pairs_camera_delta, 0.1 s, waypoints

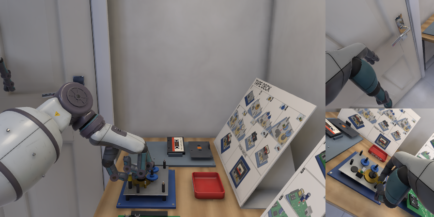R -81 188 685, 8 96 26, 100 -8 1, 1, tips 24 41 133, 28 68 134, 9 56 78. L -549 -58 840, 1 96 27, -31 25 -91, 119, tips 21 13 152, 30 -130 154, 6 -130 154. Camera 1215, -1 -96 -26

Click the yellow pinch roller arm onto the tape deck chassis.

R: position x=+1 y=+11 z=+3 rotation rx=+0.0 ry=-1.0 rz=-0.3 grip=-1 thumb thumb_x=+1 thumb_y=+10 thumb_z=-4 index index_x=+1 index_y=-6 index_z=-2 middle middle_x=+0 middle_y=+0 middle_z=+0 | L: position x=+1 y=+0 z=+0 rotation rx=+0.9 ry=+0.0 rz=-0.1
